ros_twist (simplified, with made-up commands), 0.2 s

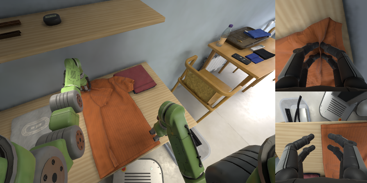R 283 -121 109, 0 0 -100, -45 89 0, 36, tips 18 -26 147, 18 26 147, -18 26 147, -18 -26 146. L 646 389 33, 8 4 -100, 100 4 8, 0, tips 18 3 147, 18 -12 147, -18 -9 148, -18 7 148. Base. Head 0 54. Camera 106 1 746, 58 0 -81, 0 -100 0

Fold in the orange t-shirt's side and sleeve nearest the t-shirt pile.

right_twist: {linear: {x: 0.000, y: 0.000, z: 0.000}, angular: {x: 0.00, y: 0.00, z: 0.00}}
right_gripper: {position: 0.036}
right_thumb: {thumb_x: 0.000, thumb_y: 0.000, thumb_z: 0.000}
right_index: {index_x: 0.000, index_y: 0.000, index_z: 0.000}
right_middle: {middle_x: 0.000, middle_y: 0.000, middle_z: 0.000}
right_ring: {ring_x: 0.000, ring_y: 0.000, ring_z: 0.000}
left_twist: {linear: {x: -0.003, y: 0.022, z: 0.035}, angular: {x: 0.00, y: 0.00, z: 0.00}}
left_gripper: {position: 0.000}
left_thumb: {thumb_x: 0.000, thumb_y: 0.000, thumb_z: 0.000}
left_index: {index_x: 0.000, index_y: 0.000, index_z: 0.000}
left_middle: {middle_x: 0.000, middle_y: 0.000, middle_z: 0.000}
left_ring: {ring_x: 0.000, ring_y: 0.000, ring_z: 0.000}
cmd_vel: {linear: {x: 0.000, y: 0.000}, angular: {z: 0.00}}
head: {pan: 0.00, tilt: 0.00}
